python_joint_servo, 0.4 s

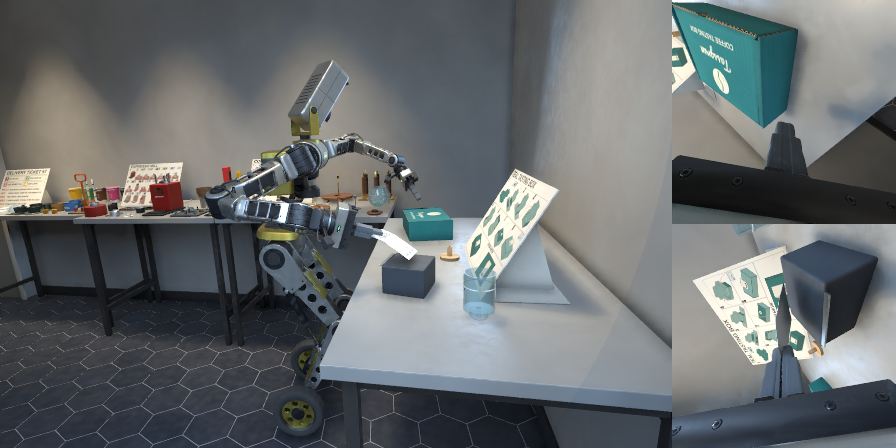R joints 112 141 -115 112 134 -36 -150, 298 -527 145, 94 16 -30, -32 13 -94, 0. L joints 105 66 -120 111 103 -31 36, 484 202 109, 41 -54 -73, 10 83 -56, 0. Torso joints 349. Base. Camera 294 -1537 418, -10 97 -23, 99 9 -6
right.servo_j([1.961, 2.463, -2.013, 1.956, 2.345, -0.636, -2.626])
right.gripper.move(0.000)
left.servo_j([1.831, 1.155, -2.095, 1.933, 1.798, -0.538, 0.629])
left.gripper.move(0.000)
torso.move(0.349)
base.move(0.000, 0.000, 0.000)

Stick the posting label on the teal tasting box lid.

right.servo_j([1.942, 2.465, -2.036, 2.018, 2.353, -0.575, -2.635])
left.servo_j([1.848, 1.122, -2.099, 1.938, 1.761, -0.550, 0.648])
torso.move(0.348)
